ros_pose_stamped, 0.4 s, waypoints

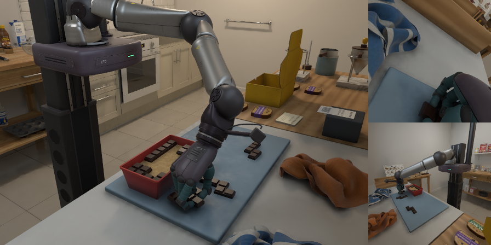R 598 -193 22, 1 0 -100, -17 -99 0, 9, tips 18 30 106, 18 63 107, 6 44 68, -10 40 61, -21 41 54. Base. Camera 869 -644 450, -51 76 -40, 83 56 1
pose: {position: {x: 0.5978, y: -0.1928, z: 0.0218}, orientation: {x: 0.996, y: -0.086, z: 0.003, w: 0.001}}
gripper: {position: 0.0088}
thumb: {thumb_x: 0.0180, thumb_y: 0.0298, thumb_z: 0.1062}
index: {index_x: 0.0178, index_y: 0.0635, index_z: 0.1074}
middle: {middle_x: 0.0064, middle_y: 0.0437, middle_z: 0.0678}
ring: {ring_x: -0.0097, ring_y: 0.0399, ring_z: 0.0605}
little: {little_x: -0.0210, little_y: 0.0406, little_z: 0.0544}
base: {forward: 0.0000, left: 0.0000, turn_left: 0.000}

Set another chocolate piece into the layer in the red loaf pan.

pose: {position: {x: 0.5973, y: -0.1932, z: 0.0410}, orientation: {x: 0.996, y: -0.086, z: 0.003, w: 0.001}}
gripper: {position: 0.0000}
thumb: {thumb_x: 0.0182, thumb_y: 0.0349, thumb_z: 0.1038}
index: {index_x: 0.0188, index_y: 0.0574, index_z: 0.1049}
middle: {middle_x: 0.0064, middle_y: 0.0438, middle_z: 0.0628}
ring: {ring_x: -0.0098, ring_y: 0.0409, ring_z: 0.0575}
little: {little_x: -0.0213, little_y: 0.0416, little_z: 0.0511}
base: {forward: -0.0001, left: 0.0000, turn_left: 0.000}
